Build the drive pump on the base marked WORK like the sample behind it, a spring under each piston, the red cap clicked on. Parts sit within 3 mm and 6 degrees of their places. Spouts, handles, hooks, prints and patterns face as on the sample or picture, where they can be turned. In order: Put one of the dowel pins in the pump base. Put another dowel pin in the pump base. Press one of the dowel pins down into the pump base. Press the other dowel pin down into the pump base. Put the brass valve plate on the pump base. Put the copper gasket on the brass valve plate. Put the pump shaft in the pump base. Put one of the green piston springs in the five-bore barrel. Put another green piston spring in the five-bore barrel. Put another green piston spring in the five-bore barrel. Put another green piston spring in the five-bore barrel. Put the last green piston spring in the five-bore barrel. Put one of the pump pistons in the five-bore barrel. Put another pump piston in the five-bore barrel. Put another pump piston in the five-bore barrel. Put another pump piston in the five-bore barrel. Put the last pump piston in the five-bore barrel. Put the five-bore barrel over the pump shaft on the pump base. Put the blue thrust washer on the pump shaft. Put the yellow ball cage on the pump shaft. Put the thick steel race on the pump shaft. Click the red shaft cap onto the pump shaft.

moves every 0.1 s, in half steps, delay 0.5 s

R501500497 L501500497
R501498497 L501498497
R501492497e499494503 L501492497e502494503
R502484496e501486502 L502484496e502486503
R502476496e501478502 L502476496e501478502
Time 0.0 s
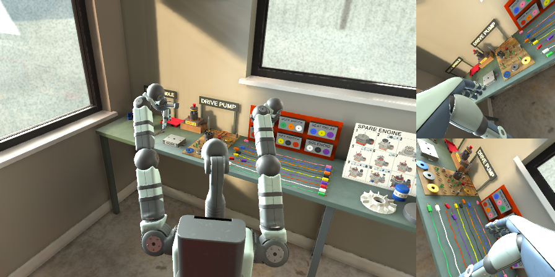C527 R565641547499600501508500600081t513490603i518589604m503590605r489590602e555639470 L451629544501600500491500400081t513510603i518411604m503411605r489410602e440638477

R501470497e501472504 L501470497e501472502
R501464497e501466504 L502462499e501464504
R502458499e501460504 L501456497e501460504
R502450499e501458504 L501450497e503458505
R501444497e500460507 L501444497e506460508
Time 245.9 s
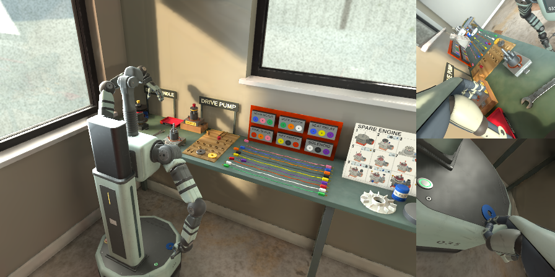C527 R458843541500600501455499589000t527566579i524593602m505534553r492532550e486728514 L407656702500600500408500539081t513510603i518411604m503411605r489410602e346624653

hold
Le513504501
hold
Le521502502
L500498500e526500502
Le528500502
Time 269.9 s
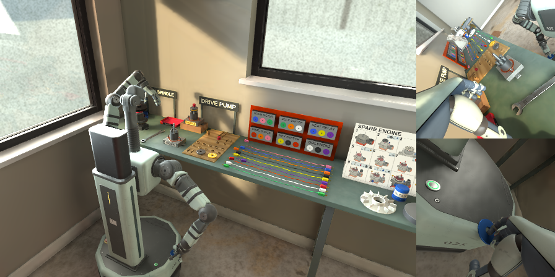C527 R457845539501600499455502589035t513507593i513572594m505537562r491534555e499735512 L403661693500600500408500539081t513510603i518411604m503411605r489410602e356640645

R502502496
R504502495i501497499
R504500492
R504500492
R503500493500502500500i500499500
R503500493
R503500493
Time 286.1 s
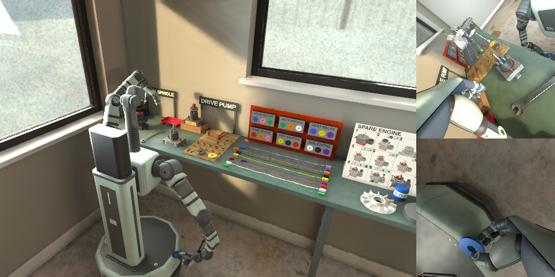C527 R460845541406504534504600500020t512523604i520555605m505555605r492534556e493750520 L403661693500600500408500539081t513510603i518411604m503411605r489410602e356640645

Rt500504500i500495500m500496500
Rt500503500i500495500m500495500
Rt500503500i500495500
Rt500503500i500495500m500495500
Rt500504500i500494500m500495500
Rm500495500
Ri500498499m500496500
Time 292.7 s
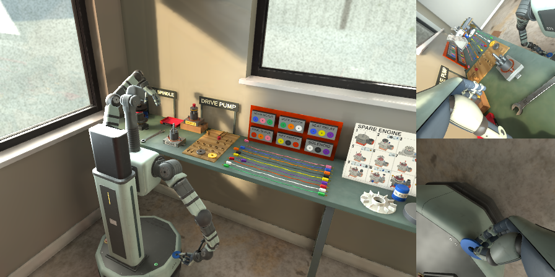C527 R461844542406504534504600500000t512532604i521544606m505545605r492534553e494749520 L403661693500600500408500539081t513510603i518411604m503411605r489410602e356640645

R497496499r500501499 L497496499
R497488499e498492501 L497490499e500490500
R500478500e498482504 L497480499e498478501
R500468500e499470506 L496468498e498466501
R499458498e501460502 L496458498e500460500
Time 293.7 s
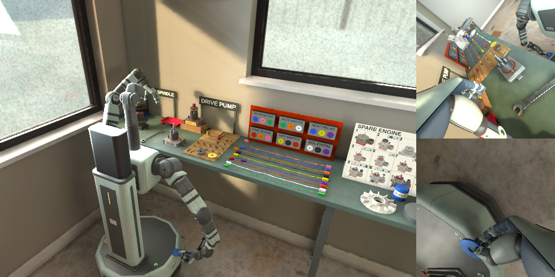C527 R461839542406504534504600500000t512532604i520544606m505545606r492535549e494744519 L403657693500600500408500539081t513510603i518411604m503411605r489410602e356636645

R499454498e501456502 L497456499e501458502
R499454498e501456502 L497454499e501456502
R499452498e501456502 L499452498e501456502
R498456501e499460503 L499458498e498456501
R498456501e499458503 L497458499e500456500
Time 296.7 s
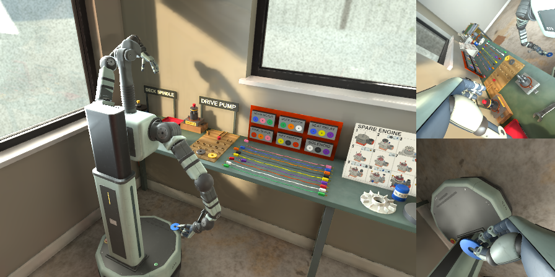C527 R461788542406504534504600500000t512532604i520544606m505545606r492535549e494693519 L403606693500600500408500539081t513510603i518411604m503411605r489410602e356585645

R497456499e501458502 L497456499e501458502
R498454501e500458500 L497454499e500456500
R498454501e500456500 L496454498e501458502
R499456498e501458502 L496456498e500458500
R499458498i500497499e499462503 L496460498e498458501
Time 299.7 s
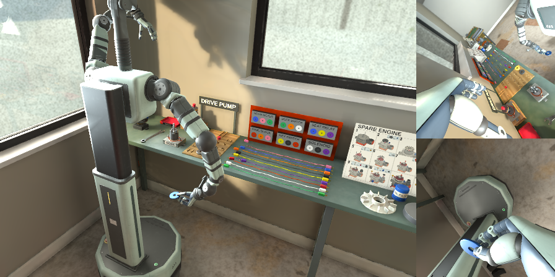C527 R462731542406504534504600500000t512531604i520543606m505545606r492536548e496636515 L403559694500600500408500539081t513510603i518411604m503411605r489410602e353534646

R510448500501504502500e539434529 L498538501
R509456499500504500500e556438561 L500532500500502500500
R503462501499504503500e563454595 L500526500
R499468503e552474597 L498522501
R504468502501504502500e536484580 L498522501
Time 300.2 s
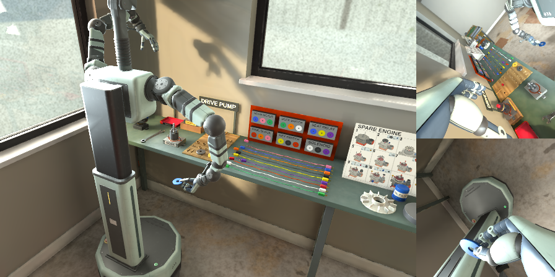C527 R467710543407504537504600499000t512531604i520543606m505545606r492536548e505614510 L404575695500600500408500539081t513510603i518411604m503411605r489410602e345539652

R506468501e521486556 L497520499
R506468498e514484539 L496520498
R508456502501504502500 L497530499
R514436503501506502500 L501548502
R517418508501508502500 L503560505e486538526
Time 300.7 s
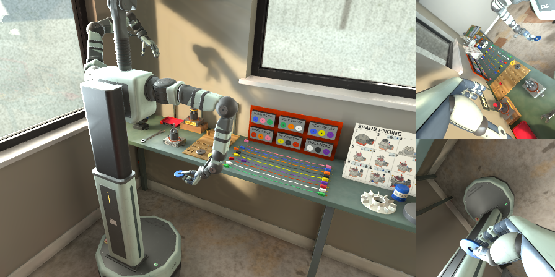C527 R469699544408502540502600498000t512531604i520543606m505545606r492536548e517601527 L405583696499600500408499539081t513510603i518411604m503411605r489410602e341543655

R517412515499510503500 L502566506e486540526
R514414524499510503500 L499566506e487538523
R510422536499508503500 L499564503
R506434552502508503500 L501564502
R504450565502508503500 L501564502
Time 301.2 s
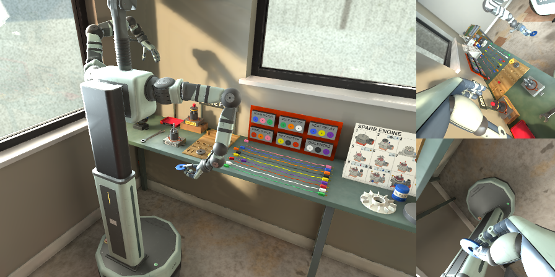C527 R471688544409501542501600499000t512531604i520543606m505545606r492536548e522594540 L405591696499600500408499540081t513510603i518411604m503411605r489410602e338548658

R500466578501508504500 L502564503500502500500
R496482585499508503500 L502564503
R494492587499510503500 L502566503
R491496586499510503500 L502566503
R490498584499508503500 L501564502
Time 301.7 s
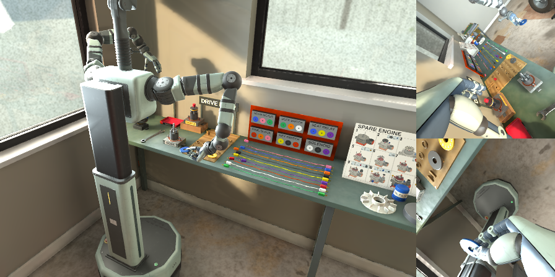C527 R475668553413500549499600499000t512531604i520543606m505545606r492536548e522580554 L406608697499600500408499540081t513510603i518411604m503411605r489410602e334557664

R490500587501508502500 L501564502
R490500587501508502500 L502564503
R488500586501508502500 L502566503e509538516
R486502585499508503500 L502564503
R480504584499508503500 L502564503
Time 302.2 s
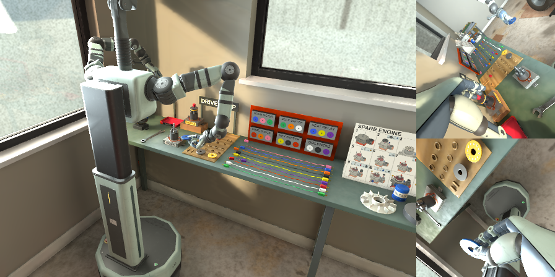C527 R475663575417497556496600499000t512531604i520543606m505545606r492536548e520573562 L408626699499600500409499540081t513510603i518411604m503411605r489410602e334564668

R475504583499508503500 L502560503
R471506581501508502500 L501554502502502499500
R468508580500508500500 L501538502
R462510579500508500500
R458510577499506503500 L499502498
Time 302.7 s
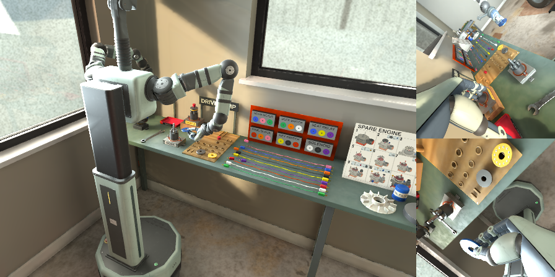C527 R473663598421495561493600499000t512531604i520543606m505545606r492536548e519572567 L409643700499600500409499540081t513510603i518411604m503411605r489410602e335573672

R456512574499506503500
R453514573500506500500
R452514572500506500500
R454516568
R458518563501504502500
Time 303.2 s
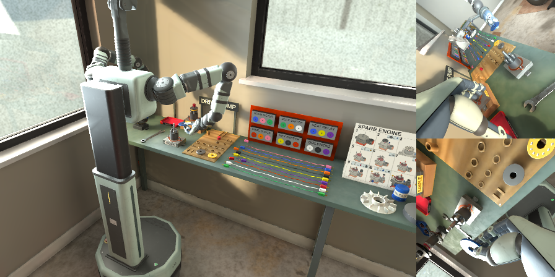C527 R465665620426494567491600500000t512531604i520543606m505544606r492536548e518577575 L409655701500600500409500541081t513510603i518411604m503411605r489410602e338578674

R466520553
R476520536500502500500
R485514520
hold
R499500498
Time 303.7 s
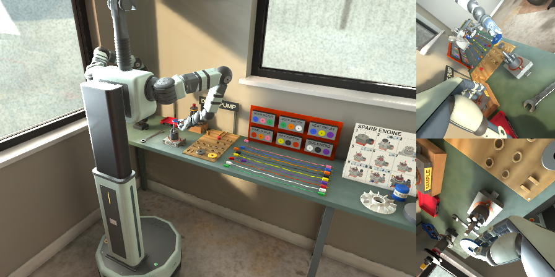C527 R454668639429493570489599500000t512531604i520543606m505544606r492536548e514585590 L409655701500600500409500541081t513510603i518411604m503411605r489410602e338578674

hold
hold
hold
hold
R501498497
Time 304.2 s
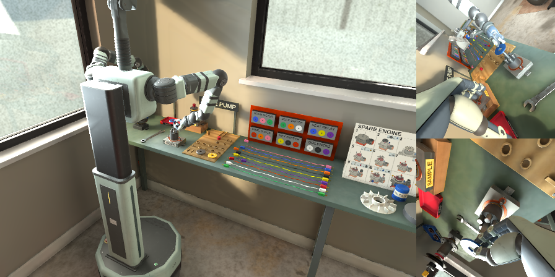C527 R448673649430492571489599500000t512531604i520543606m505544606r492536548e510590598 L409655701500600500409500541081t513510603i518411604m503411605r489410602e337578674

R502498496
hold
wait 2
R501510497504500499500
R501520497507500500500t500508497
R501522494506500501500
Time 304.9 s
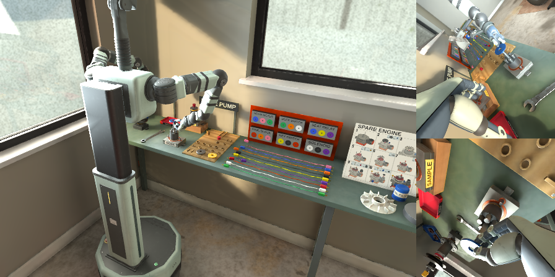C527 R449673648430492571489599500000t512531604i520543606m505544606r492536548e510590597 L409655701500600500409500541081t513510603i518411604m503411605r489410602e337578674

R501514497
R501512497
R499514498
R498520497
R498520497
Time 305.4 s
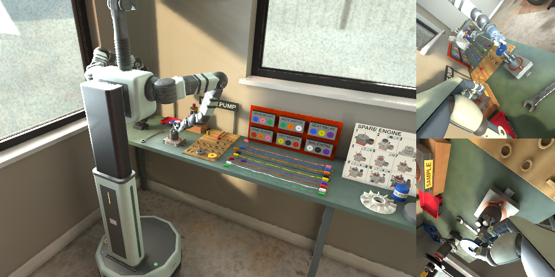C527 R449675648430490571489599503000t512531604i520543606m505545606r492536548e510593597 L409655701500600500409500541081t513510603i518411604m503411605r489410602e337578674

R501520497
R501514497
R501508497
hold
hold
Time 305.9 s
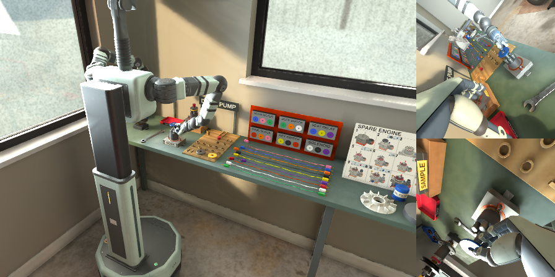C527 R449680648430490570489599503000t512531604i520543606m505545606r492536548e510598598 L409655701500600500409500541081t513510603i518411604m503411605r489410602e337578674

hold
Rt500497500i500499500m500499500
Ri500499500m500499500
Rt501496500m500500499
Rt501496500
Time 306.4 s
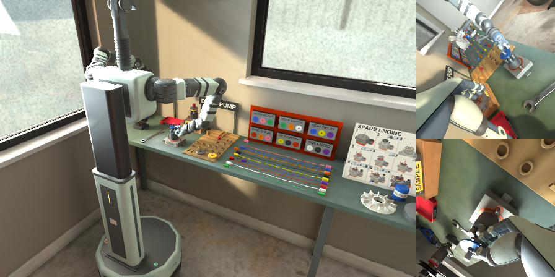C527 R449683648430490570489599503000t512531604i520543606m505545606r492536548e509601598 L409655701500600500409500541081t513510603i518411604m503411605r489410602e337578674

Rt501495500i500500499m500501500
Rt500495501m500500501
Rt499495500i500501500
Rt498495500
hold
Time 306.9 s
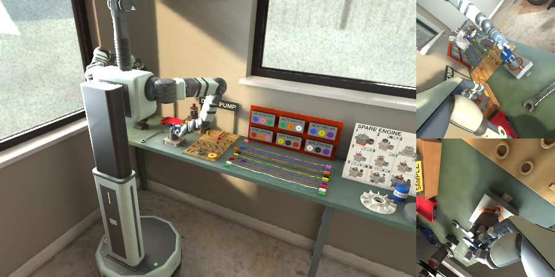C527 R449683648430490571489599503005t512527604i521543606m505545605r492536548e509601598 L409655701500600500409500541081t513510603i518411604m503411605r489410602e337578674

Rt498495500
hold
hold
hold
hold
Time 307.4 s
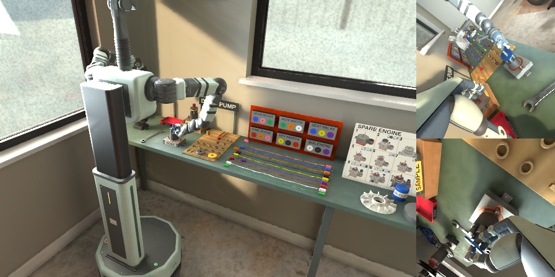C527 R449682648430490570489599503013t511519605i521544606m505545606r492536548e509601598 L409655701500600500409500541081t513510603i518411604m503411605r489410602e337578674

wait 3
R501498497
R502500496
R504502495
R504504492
R504506492
R504506492
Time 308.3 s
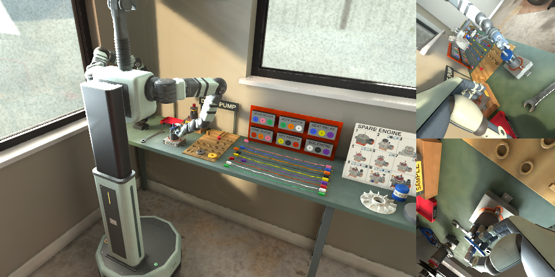C527 R449683648430490571489599503017t510515605i521544606m505545606r492536548e509601598 L409655701500600500409500541081t513510603i518411604m503411605r489410602e337578674

R504506495
R504506495
R504506495
R504506492
R504506492
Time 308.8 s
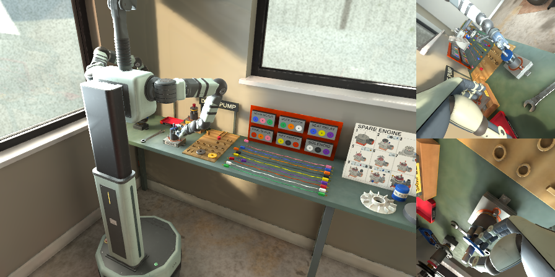C527 R450684647430490570489599503017t510515605i521544606m505545606r492536548e510601597 L409655701500600500409500541081t513510603i518411604m503411605r489410602e337578674

R504506492
R506504491
R508502490
R511498488
R513496484
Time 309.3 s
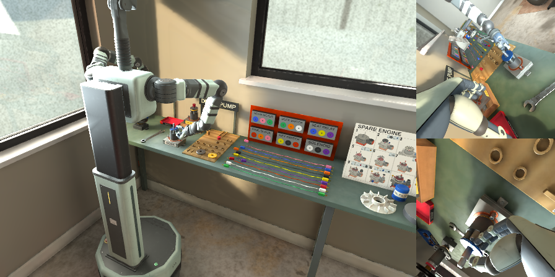C527 R451686646430490571489599503017t510515605i521544606m505545606r492536548e510603597 L409655701500600500409500541081t513510603i518411604m503411605r489410602e337578674

R518490480
R520488479
R513490487
hold
hold
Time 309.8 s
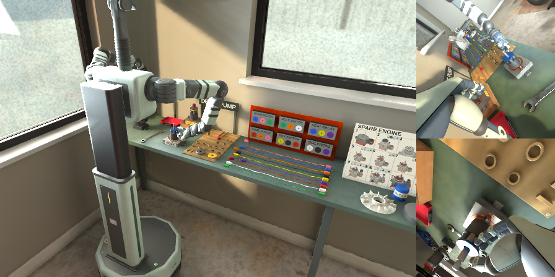C527 R454686643430490570489599503016t510515605i521544606m505545606r492536548e511604595 L409655701500600500409500541081t513510603i518411604m503411605r489410602e337578674

R499498498
R501496497502498499500t503511500i500506500m500507499r500498507
R507480493503494493500t503507500i500512500m500511499
R517466486505488487500t502502500i500516500m500513500
R526468482508482480500t501494500i499514500m500512500r500500503
R533482477509478474500t500490500i499512500m500512500r500500501
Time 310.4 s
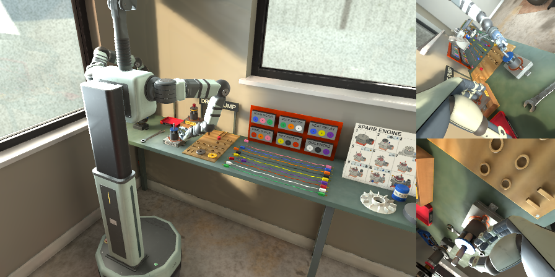C527 R457685640430490571489599503016t510515605i521544606m505545606r492536548e513601592 L409655701500600500409500541081t513510603i518411604m503411605r489410602e337578674

R536492478510476472500t500489500i500511500m500511500
R534496479511474470500t500489500i500511500m500511500
R530500480511474470500t500489500i500511500m500511500
R528502481512476472500t500491500i500508500m500509500
R526504482511476473500m500505500
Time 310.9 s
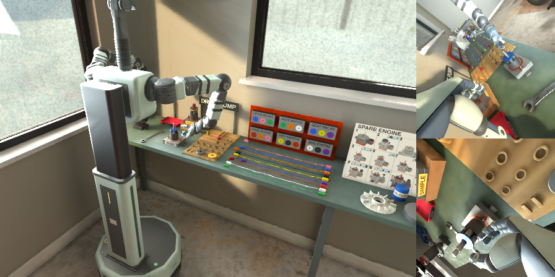C527 R461680638422495563500600507029t513518605i520561606m505560605r492534555e514594591 L409655701500600500409500541081t513510603i518411604m503411605r489410602e337578674

R526502482510474472500e485478517
R525502483510474472500e485478517
R525504483511476470500e487480513
R523504484511476470500e486484515
R522504482511476473500
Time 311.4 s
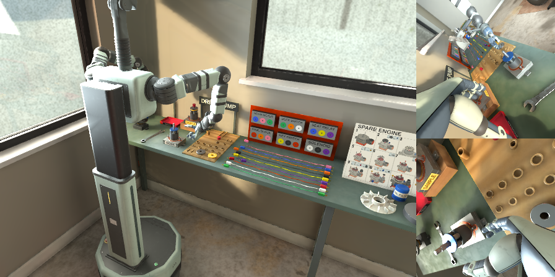C527 R469680632412512545523596519061t512503605i520576606m506576605r492534555e513585592 L409655701500600500409500541081t513510603i518411604m503411605r489410602e337578674

R520502484511476473500
R520504484510476472500
R521504485511474470500
R520504484510474472500
R520502484510476472500
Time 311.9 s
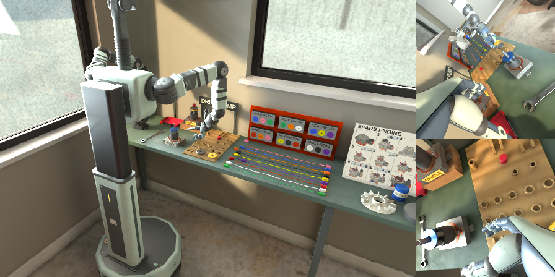C527 R475682627409533527541585535064t512501605i520577606m506577605r492534555e510579595 L409655701500600500409500541081t513510603i518411604m503411605r489410602e338578674

R520502484510476472500
R520504484512474472500
R519504482512474472500
R519504482510476472500
R518504483510476472500
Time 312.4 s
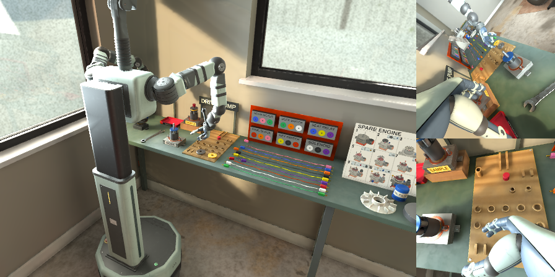C527 R481684623416553511551569552064t512501605i520577606m506577605r492534555e506575598 L409655701500600500409500541081t513510603i518411604m503411605r489410602e337578674

R519504482510474472500
R519506482511476473500
R520506484512476472500
R519506482511476470500
R520506479510474472500
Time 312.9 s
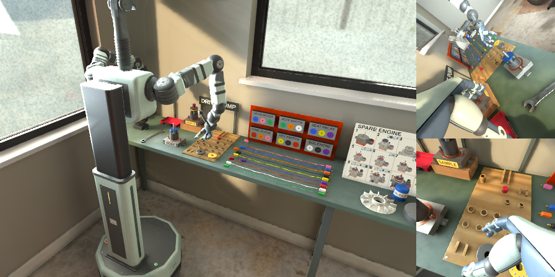C527 R487686619431573500553550569064t512501605i520577606m506577605r492534555e504573600 L409655701500600500409500541081t513510603i518411604m503411605r489410602e337578674

R520508479510474472500
R521508478511476473500
R520510479511476473500
R521512478510474472500
R523514477511474470500
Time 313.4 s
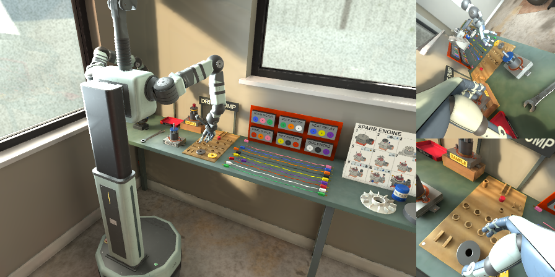C527 R492688615453588495546529584064t512501605i520577606m506577605r492534555e504573600 L409655701500600500409500541081t513510603i518411604m503411605r489410602e337578674

R525516476512474472500
R523520474511476473500
R521528478509480477500
R516532481508484480500
R509524489504490488500
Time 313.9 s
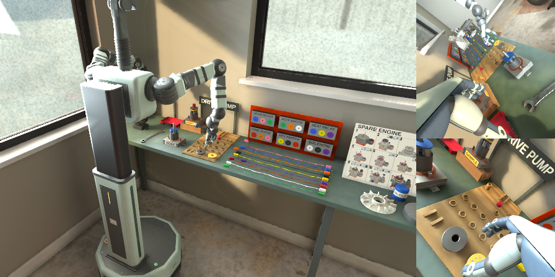C527 R499691609478597496531511594064t512501605i520577606m506577605r492534555e507577598 L409655701500600500409500541081t513510603i518411604m503411605r489410602e337578674

hold
hold
hold
hold
hold
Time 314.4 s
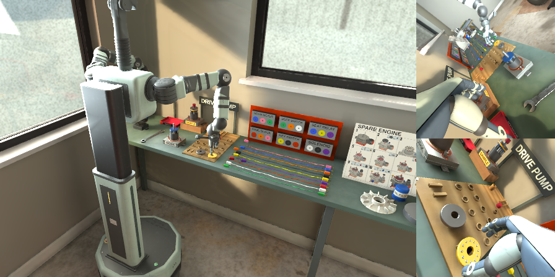C527 R505698604499600502515498599064t512501605i520577606m506577605r492534555e514588591 L409655701500600500409500541081t513510603i518411604m503411605r489410602e337578674

hold
R497498499
hold
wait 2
R499510498
R499520498
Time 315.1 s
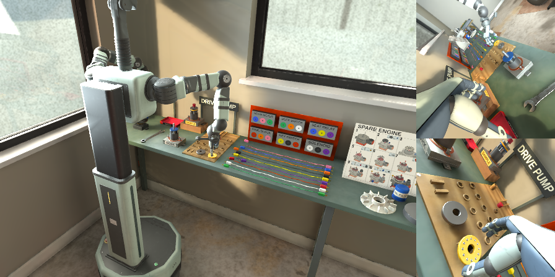C527 R506698604500600501515499599064t512501605i520577606m506577605r492534555e514590591 L409655701500600500409500541081t513510603i518411604m503411605r489410602e338578674

R499522498
R499520498
R499516498
R498512497
R499506498
hold
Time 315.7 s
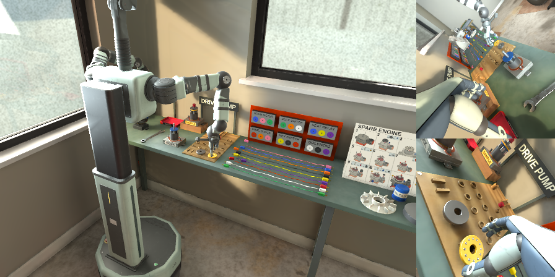C527 R505700605500600501514499599064t512501605i520577606m506577605r492534555e514591591 L409655701500600500409500541081t513510603i518411604m503411605r489410602e338578674

hold
hold
Rt500501500i500499500m500497500
Rt500503500i500497500m500495500
Rm500495500
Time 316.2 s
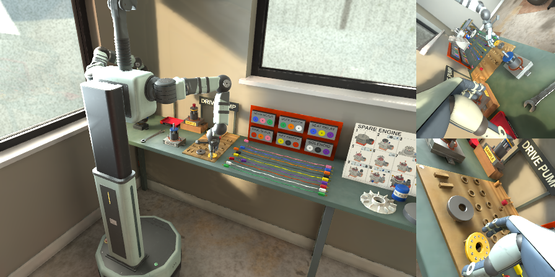C527 R505704605500600501515499599064t512501605i520577606m506577605r492534555e514595591 L409655701500600500409500541081t513510603i518411604m503411605r489410602e338578674

Rt500503500i500497500m500495500
Rt500503500i500497500m500495500
Rt500503500m500495500
Rt500503500i500497500m500495500
Rt500503500i500497500m500495500
Rt500498500m500499500
Ri500497500
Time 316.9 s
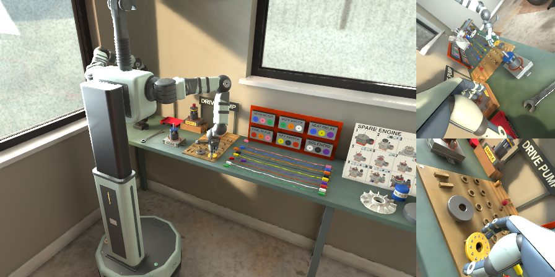C527 R505704605500600501515499599057t512504605i520574606m505572605r492534555e514595591 L409655701500600500409500541081t513510603i518411604m503411605r489410602e338578674

Ri500496500
Rt500499500
Rt500499500i500495500
Ri500494500
Rt500499500i500494500
Rt500502500i500498499m500498499
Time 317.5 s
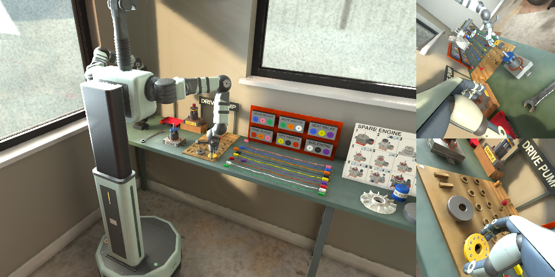C527 R505704605500600501515499599051t512504605i520569606m505567606r492534555e514595591 L409655701500600500409500541081t513510603i518411604m503411605r489410602e338578674

Rt501508500i500498499m500496499r500500498
hold
R499492498i499497500r500500497
R499478498i499495500m500497500
R499474498t500506500i499495499r500500498
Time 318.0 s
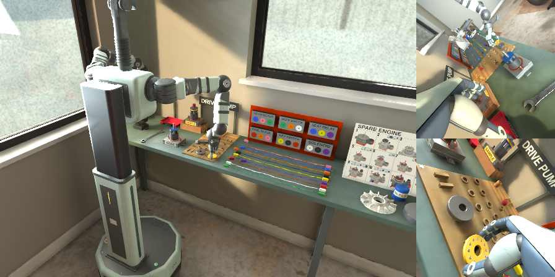C527 R505704605500600501515499599050t512502605i520562606m505567605r492534555e514595591 L409655701500600500409500541081t513510603i518411604m503411605r489410602e338578674

Rr500500498
R499494498
hold
Rr500501499
R494486502
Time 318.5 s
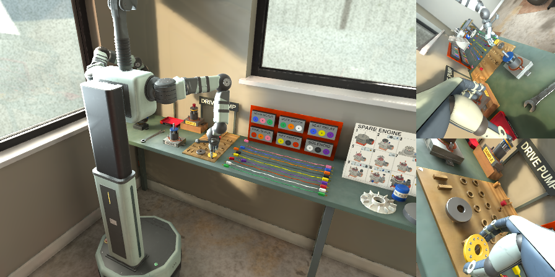C527 R505702605500600501515499599047t513504605i520563606m505564605r492534552e514594591 L409655701500600500409500541081t513510603i518411604m503411605r489410602e338578674

R484464509
R467448523i500496500r500501499
R445442540e463444545
R428446554501500497500
R420452560
R417458562
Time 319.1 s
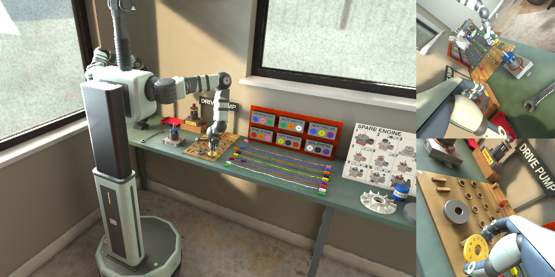C527 R505700605500600501515499599047t512504605i520563605m505564605r492535550e514591591 L409655701500600500409500541081t513510603i518411604m503411605r489410602e338578674

R417462562499500498500
R417462562
R418462561501500497500
R418464561501500497500e345438539
R418464561e374444511
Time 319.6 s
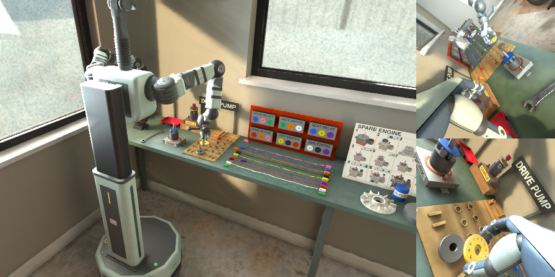C527 R491687616501600502515498599047t512504605i520563606m505564605r492535549e504578602 L409655701500600500409500541081t513510603i518411604m503411605r489410602e338578674

R421464562499502498500e412452495
R422466563501502497500e446466491
R425472561501502497500e471484493
R431480555e487498499
R443492544e501514509
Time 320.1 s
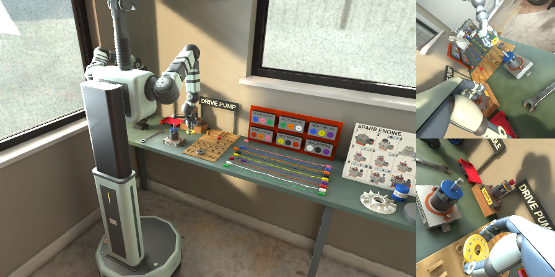C527 R469678633502600501514499599047t512504605i520563606m505564605r492536549e470562618 L409655701500600500409500541081t513510603i518411604m503411605r489410602e337578674

R460508530e514530517
R477514516e514530517
R491510504e508518509
hold
hold
